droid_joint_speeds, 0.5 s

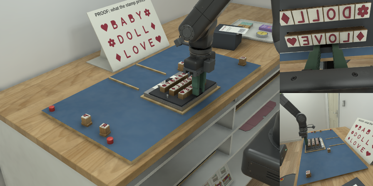R joints -7 28 116 0 36 9, 396 -26 49, 0 0 -100, -5 -100 0, 21. Torso joints 459. Camera -111 864 604, 57 -67 -48, -77 -63 -4

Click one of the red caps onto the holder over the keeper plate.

[0.00, -0.08, -0.02, 0.00, 0.10, 0.00, 0.67, 0.000]
